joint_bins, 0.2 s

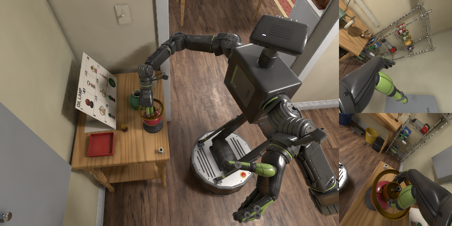R joints 63 50 -66 93 94 -63 -37, 498 -180 168, -1 -1 -100, 32 95 -1, 52, tips 16 15 124, 24 81 125, 7 82 125, -10 41 57, -22 41 52. L joints 109 78 -52 118 -129 95 -26, 438 443 679, 99 -13 3, -13 -92 38, 96, tips 15 12 123, 21 -106 124, 4 -106 125, -13 -107 122, -28 -104 102. Torso joints 447. Base. Camera 612 519 1195, -17 -52 -84, -95 33 -2

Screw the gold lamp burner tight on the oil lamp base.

125 138 123 158 74 146 228 99 128 128 128 128 128 128 128 128 128 127 130 127 128 128 128 128 128 128 128 128 128 128 255 128 128 128 128 128 128 128 128 128 128 128 128 128 128 128 128 128 128 128
